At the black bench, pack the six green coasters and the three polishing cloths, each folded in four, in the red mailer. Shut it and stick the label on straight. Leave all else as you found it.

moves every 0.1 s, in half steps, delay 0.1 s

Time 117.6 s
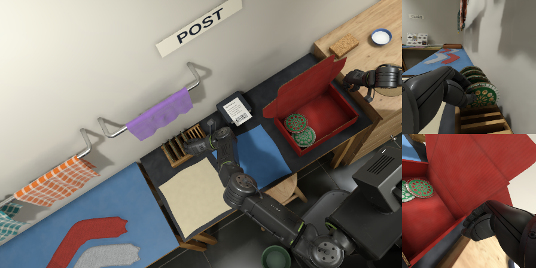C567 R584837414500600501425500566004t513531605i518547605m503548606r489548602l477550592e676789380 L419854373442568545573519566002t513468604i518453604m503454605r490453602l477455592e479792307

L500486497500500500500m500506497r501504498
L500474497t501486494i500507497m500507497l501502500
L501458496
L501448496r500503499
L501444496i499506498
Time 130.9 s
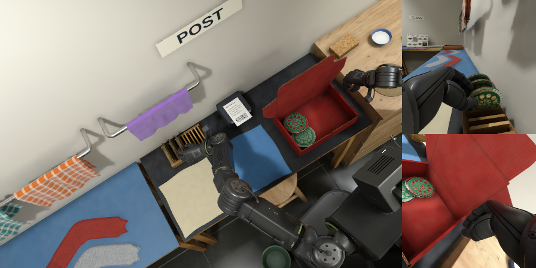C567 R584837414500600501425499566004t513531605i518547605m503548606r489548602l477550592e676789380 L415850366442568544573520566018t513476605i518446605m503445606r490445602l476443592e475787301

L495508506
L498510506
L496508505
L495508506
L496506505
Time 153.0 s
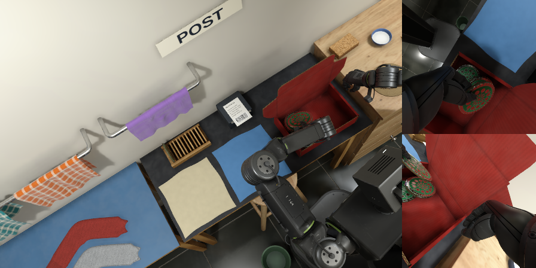C567 R584837414500600501425499566004t513531605i518547605m503548606r489548602l477550592e675790380 L537844382472554579488416553000t513467605i517453605m503455605r490456602l477458591e495772320

L490552518507498495500e489564504
L493538515504498495500e493550502
L498522506
L499510502
hold
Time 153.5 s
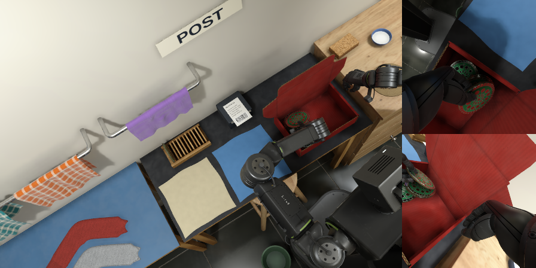C567 R584837414500600501425500566004t513531605i518547605m503548606r489548602l477550592e675790380 L536854386473552581484415549001t513467605i517453605m503455605r490456602l477458591e493785320

L500500497
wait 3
L497502500500502503500e502508501
Re500496503 L496506502499504507500e503516503
L496508505499506510500e502526504
Re499494502 L496508505499506510500e506524505
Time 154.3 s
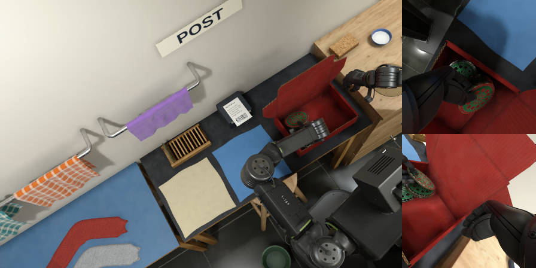C567 R584837414500600501425499566004t513531605i518547605m503548606r489548602l477550592e675790380 L535855387473552581485414550001t513467605i517453605m503455605r490456602l477458591e493786321

L496508505499506510500e508520507
L496510502499506510500e506520505
L499504502e503514503
L498502499
hold
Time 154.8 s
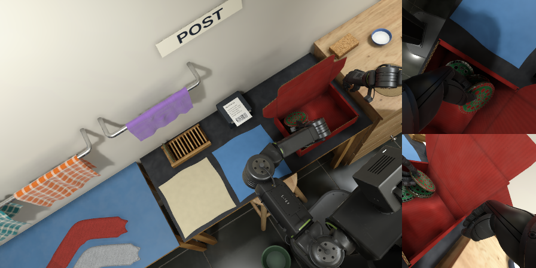C567 R584837414500600501425500566004t513531605i518547605m503548606r489548602l477550592e675790380 L534857388473551582494414551001t513467605i517453605m503455605r490456602l477458591e494791321

hold
hold
Lt499487495i500507497m501505497
Lt500496498i500503499m500502499
Lt500501500i500499500m500499500r500499500l500499500
Lt500501500i500498500r500498500l500498500
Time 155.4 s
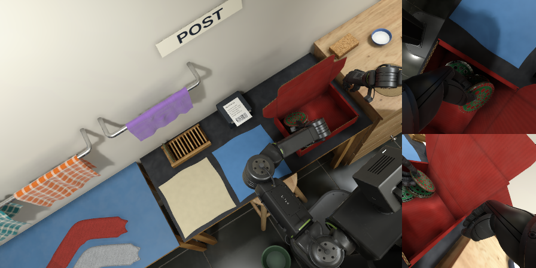C567 R584837414500600501425500566004t513531605i518547605m503548606r489548602l477550592e675790380 L534857388473550582494414551001t513468605i517453605m504455605r490456602l477458591e494791321

Lt500501500i500498500m500498500r500497500l500497500
Lt500502500i500497500m500497500r500497500l500497500
Lt500505500i500495500m500494500r500494500l499493500
Li500495500r500494500l500493500
Ll500494500
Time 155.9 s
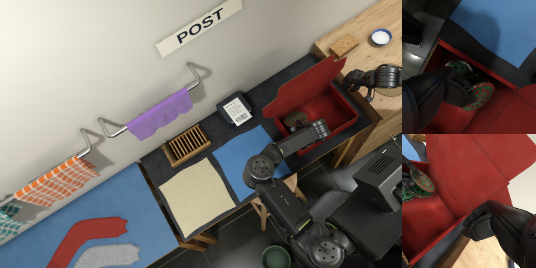C567 R584837414500600501425499566004t513531605i518547605m503548606r489548602l477550592e675790380 L534857388473550582494414551010t513472605i517449605m503450606r490452602l477454591e494791321

Lt500501499l500495500
Lt500501499i500498500m500499499r500498501l500495500
Lt500503500i501496500m500497500r500496501l500494500
Lt500503500m500497500
Lr500498500
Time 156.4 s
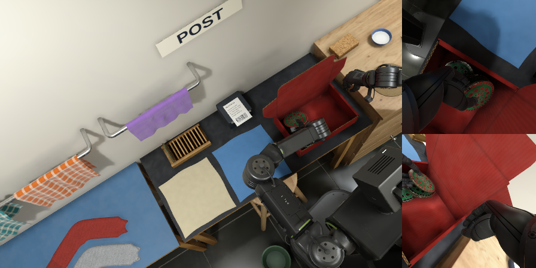C567 R584837414500600501425499566004t513531605i518547605m503548606r489548602l477550592e675790380 L534857388473550582494414551018t513475604i517444605m503446605r490446602l477444591e494791321

L502496494
L508488475e497484497
L515478455e500460497
Re500498503 L514480456e500458497
Le503472500
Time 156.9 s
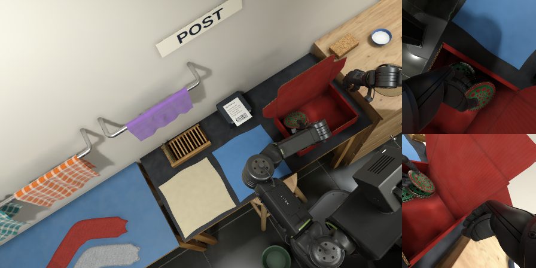C567 R584837414500600500425500566004t513531605i518547605m503548606r489548602l477550592e675790380 L535856385473550582494414551022t513477604i518441605m503443606r490444602l477442591e493788321

L501494490i500502500
hold
hold
hold
hold
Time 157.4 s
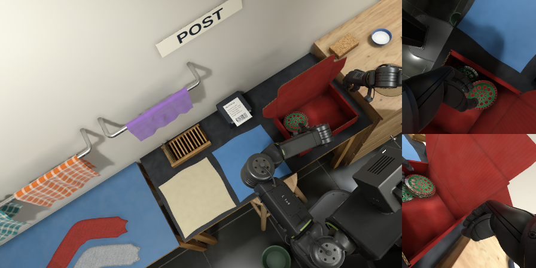C567 R584837414500600501425500566004t513531605i518547605m503548606r489548602l477550592e675790380 L536854382473550582494414551021t513477604i518443605m503443605r490444602l477442591e493784321

L502482491497502503500i500501500
L500466484495502506500i499500500l500501500
L500446479491506511500i500501500m500501500
L495438475488506514500i500501500e505440494
L482438471484510518500e511424491
L465448467482510521500e513414485
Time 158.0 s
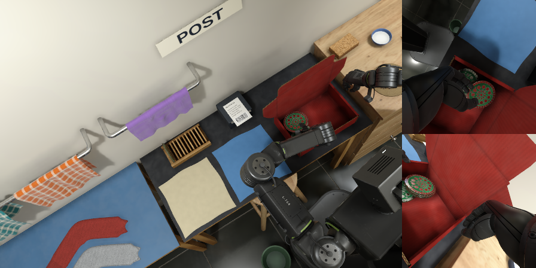C567 R584837414500600501425500566004t513531605i518547605m503548606r489548602l477550592e675790380 L536847379473553580500416555020t513477604i518444605m503444605r490444602l477443591e494779320

L441458462478512523500e512404474
L417462455476512524500e507402461
L398466446475512526500e502402449
L387470441476514527500e487424441
L379474441476514527500e476448439
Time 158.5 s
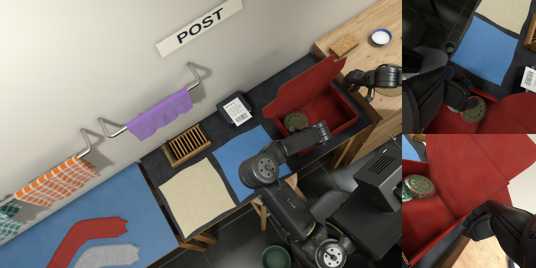C567 R584837414500600500425500566004t513531605i518547605m503548606r489548602l477550592e675789380 L523838371470560575519427566020t513477604i518445605m503444605r490444602l477443591e495758313

L378480442475512526500e466468441
L383488446476510524500e466480447
L386494451478510523500r500501500e470488453
L388498456480510523500t500499500
L385500459482510521500
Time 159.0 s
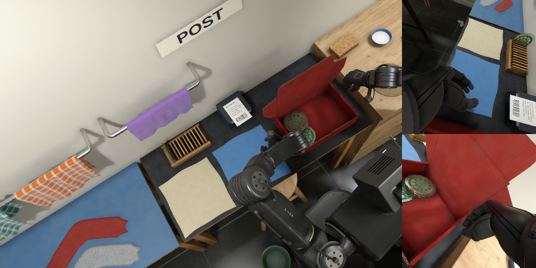C567 R584837414500600501425499566004t513531605i518547605m503548606r489548602l477550592e675789380 L498834360466566567538444574020t513477604i518445605m503444605r490444602l477443591e488750301

L380502462483510520500
L377504465483510520500
L372506468483508520500e475506462
L370506470483508520500e479508469
L370506472483508520500e480510475
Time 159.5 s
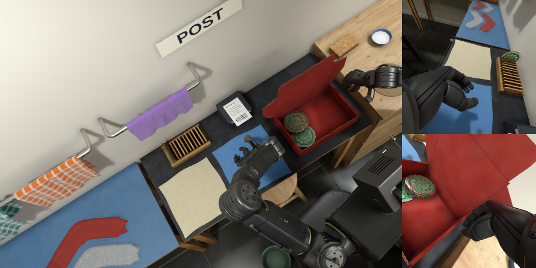C567 R584837414500600501425499566004t513531605i518547605m503548606r489548602l477550592e675790380 L472835352461569561551461577019t513476604i518445605m503444605r490445602l477443591e481751291

L372506477483510520500t500499500m500501500e477518478
L372508479484510521500t500500501e470532477
L374510483484510521500t500501500e466544476
L377510486484510521500t500501500e466550481
L382512490483510520500e469550487
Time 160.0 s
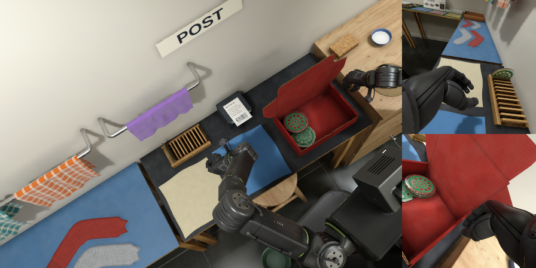C567 R584837414500600501425499566004t513531605i518547605m503548606r489548602l477550592e676790380 L444837348456570556561478576019t513476605i518445605m503445605r490445602l477443591e476755285

L389512497483510520500e474552493
L397512500483510520500t500499500e474560496
L404512507484510521500e477564496
L411514511484510521500i500501500e479572503
L420520516484510521500e484576512
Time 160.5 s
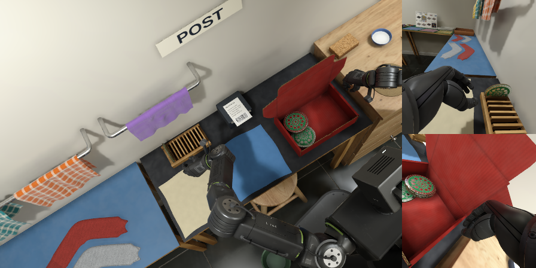C567 R584837414500600501425499566004t513531605i518547605m503548606r489548602l477550592e676789380 L421839348450571550568496573019t513476605i518445605m503445605r490445602l477443591e470767283

L428528522486510519500e490578521
L441534526486510517500e496576529
L450536528487508515500e504570538
L460532521490506515500e508558533
L470524516492506512500e508546531
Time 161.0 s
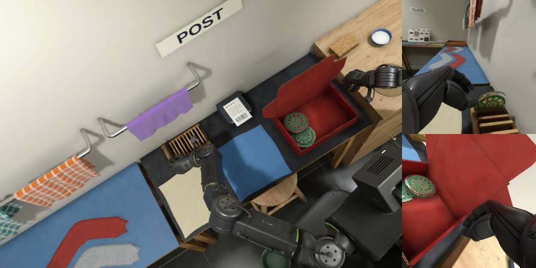C567 R584837414500600501425499566004t513531605i518547605m503548606r489548602l477550592e676790380 L406845354445569546572513568018t513476605i518446605m503445605r490445602l477443591e468782288

L482514508e504532517
L492506503
hold
hold
hold
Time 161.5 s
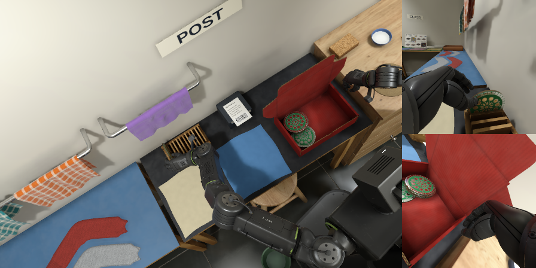C567 R584837413500600501425499566004t513531605i518547605m503548606r489548602l477550592e676789380 L401848356442568545573519565018t513476605i518446605m503445605r490445602l477443591e469788291

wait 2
L500500500
L499504502
L496506505
L495508506
L496508507
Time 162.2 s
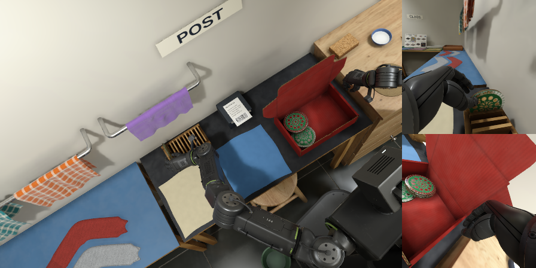C567 R584837414500600501425499566004t513531605i518547605m503548606r489548602l477550592e676789380 L401849357442568545573519565018t513476605i518446605m503445605r490445602l477443591e469789292

L496508507
L496508507
L495508506
L495508506e505524510
L495508506e504528511
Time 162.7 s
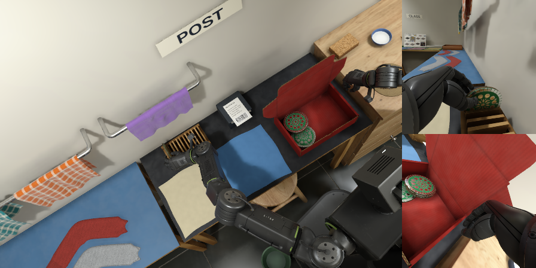C567 R584837414500600501425499566004t513531605i518547605m503548606r489548602l477550592e676789380 L400851359442568545573519565018t513476605i518446605m503445605r490445602l477443591e471792294

L496510505
L496508505
hold
hold
hold
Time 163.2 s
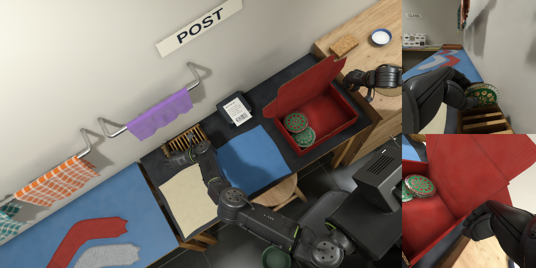C567 R584837414500600501425500566004t513531605i518547605m503548606r489548602l477550592e676789380 L399853360442568545573519565018t513476605i518446605m503445605r490445602l477443591e472796296

Lt500499500m500501500r500501500
L500498497i500501500r500505500l500505500
L497500497t500494498i500503499m500502499r500506500l500507500
Lt500498500i500502500m500503500r500502500l500501500
Lt500496500i500504500m500505500r500505500l500503500
Lr500506500l500504500
Lt500497500i500504500m500505500
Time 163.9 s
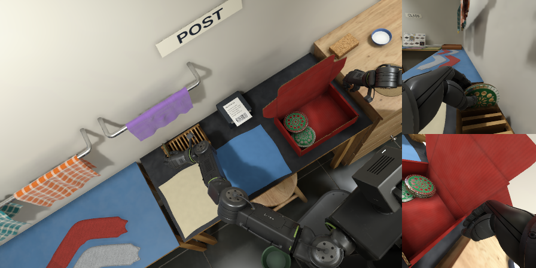C567 R584837414500600501425499566004t513531605i518547605m503548606r489548602l477550592e676789380 L398854361442568545573519565012t513472604i518448605m503448605r490449602l477447591e472796296

Lt500496500i500504500m500505500r500505499l500504500
Lt500501500i500504500m500505500r500501499l500504500
Li500505500m500505500l500504500
Li500505500m500500499
Lt500493498i500502499m500501499l501504500
